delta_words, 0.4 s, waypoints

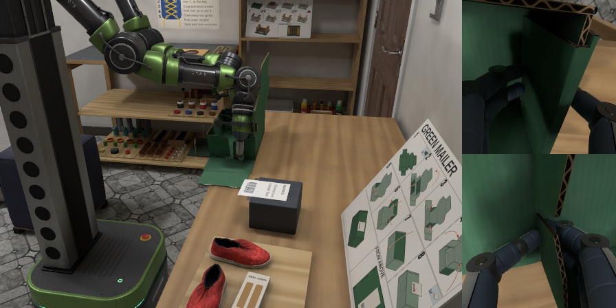R 26 560 1123, -1 98 22, 16 -21 96, 0, tips 0 -5 142, 12 9 147, -12 9 147. L 36 543 1349, 15 99 -3, 18 0 98, 30, tips 0 24 146, 12 -23 147, -12 -23 147. Base. Camera 1378, -1 44 90, 100 1 0

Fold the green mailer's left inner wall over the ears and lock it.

R left 4 down 11 near 1 tipleft 1t500509496i500486494m500486494 L right 3 down 1 away 3 tipnear 1 close 30t500475489i500521493m500519493
